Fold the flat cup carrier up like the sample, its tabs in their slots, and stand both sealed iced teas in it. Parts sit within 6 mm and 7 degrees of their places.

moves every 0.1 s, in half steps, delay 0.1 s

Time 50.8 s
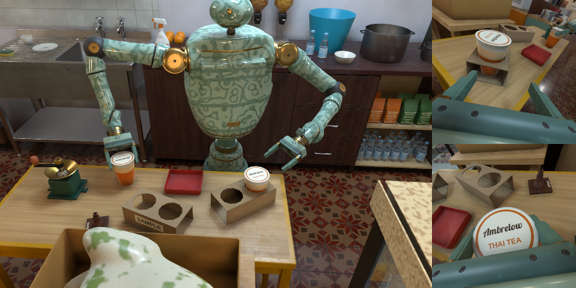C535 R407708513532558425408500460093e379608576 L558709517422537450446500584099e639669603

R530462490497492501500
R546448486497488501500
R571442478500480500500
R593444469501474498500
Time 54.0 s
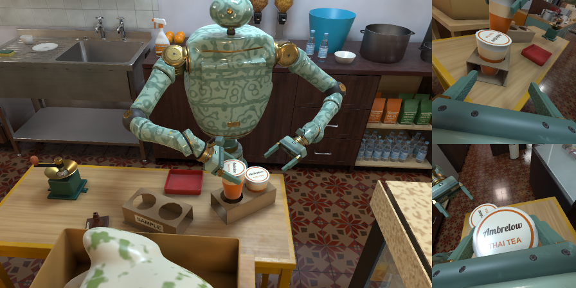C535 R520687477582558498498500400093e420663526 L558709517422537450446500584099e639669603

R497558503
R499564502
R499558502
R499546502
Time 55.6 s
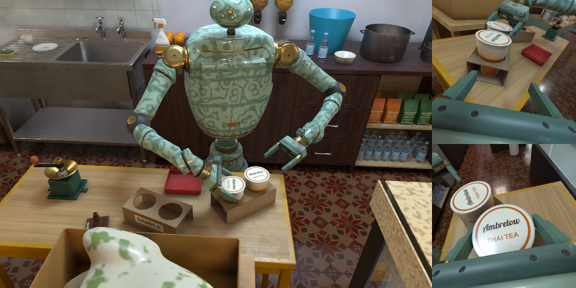C535 R517706477582557498498500400104e421670530 L559709517422537450446500584099e639669603

R434436500
R433426502500500500504
R442416501
R454414502500500500506
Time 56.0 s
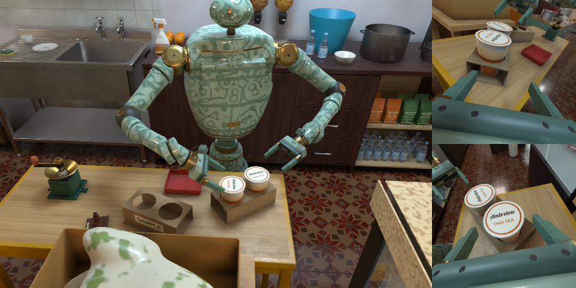C535 R504694478582558497497499400104e411662532 L558709517422537450446500584099e639669603

R470428501
R482452502
R494476500
R498490499
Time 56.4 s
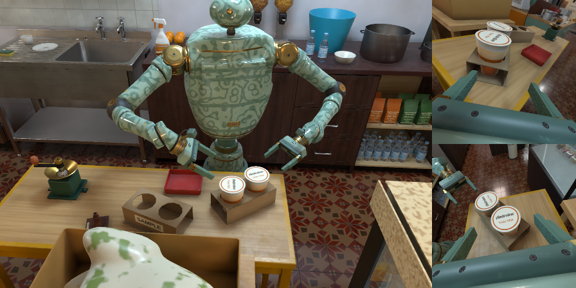C535 R497679478582558497497499400110e405655533 L558709517422537450446500584099e639669603

R500498500
hold
hold
hold
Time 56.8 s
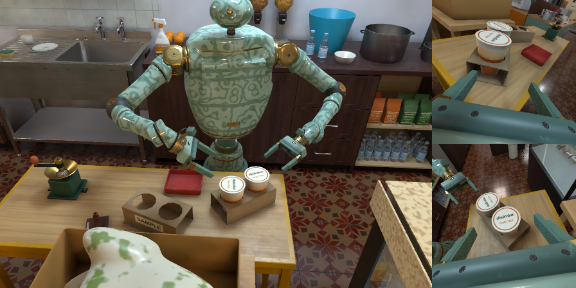C535 R497678478582558498497499400110e404655533 L558709517422537450446500584099e639669603

hold
hold
hold
hold
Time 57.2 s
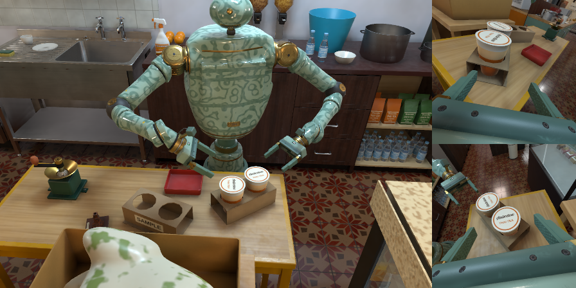C535 R497678478582558498497499400110e404655533 L558709517422537450446500584099e639669603

hold
hold
hold
hold
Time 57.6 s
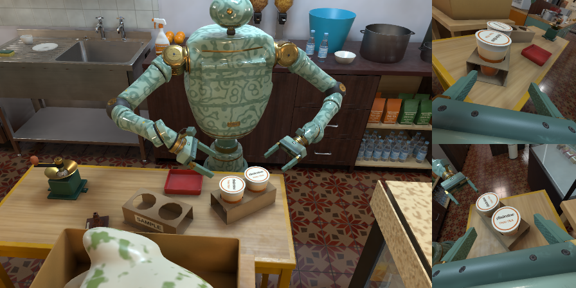C535 R497678478582558498497499400110e404655533 L558709517422537450446500584099e639669603

done
